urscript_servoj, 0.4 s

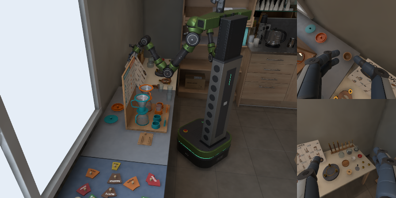R joints 23 22 127 82 -103 71, 597 -219 397, 85 40 -34, 42 -91 0, 126, tips 0 -75 146, 12 74 147, -12 74 147. L joints 37 25 123 7 -99 120, 490 593 298, 5 63 -78, 98 -19 -9, 34, tips 0 26 145, 12 -25 146, -12 -25 147. Torso joints 573. Base. Camera -1204 1586 1075, 70 -49 -52, -58 -81 -1
servoj([0.4040, 0.3817, 2.2177, 1.4292, -1.7937, 1.2402]) # right
rq_move(0) # right
set_thumb([0.000, -0.075, 0.146]) # right
set_index([0.012, 0.074, 0.147]) # right
set_middle([-0.012, 0.074, 0.147]) # right
servoj([0.6445, 0.4377, 2.1389, 0.1183, -1.7228, 2.0948]) # left
rq_move(186) # left
set_thumb([0.000, 0.026, 0.145]) # left
set_index([0.012, -0.025, 0.146]) # left
set_middle([-0.012, -0.025, 0.147]) # left
set_torso([0.573])
set_base([0.000, 0.000, 0.0000])

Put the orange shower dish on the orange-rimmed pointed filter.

servoj([0.7653, 0.3735, 1.9946, -0.0013, -1.5286, 2.0963]) # left
rq_move(187) # left
set_index([0.012, -0.025, 0.147]) # left
set_middle([-0.012, -0.025, 0.146]) # left
